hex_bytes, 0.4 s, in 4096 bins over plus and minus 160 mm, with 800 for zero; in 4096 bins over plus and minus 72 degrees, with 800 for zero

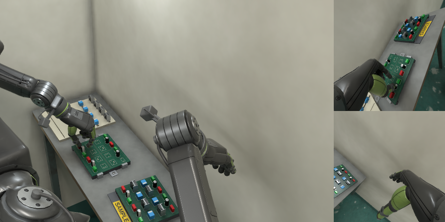R 111 631 616, 0 100 0, 74 0 68, 96, tips 15 -12 123, 21 106 124, 4 106 125, -13 107 122, -28 104 102. L -226 877 989, 1 100 7, -100 2 -1, 6, tips 15 -32 124, 16 -62 125, 6 -44 74, -10 -40 65, -21 -39 59. Base. Camera 940, 3 59 81, 100 -6 0

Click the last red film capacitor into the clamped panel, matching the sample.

80280480180080080000080080080080080080080080080080080080080080080071C87680980E84CA20EF9800800800800800800800800800800800800800800800800800800
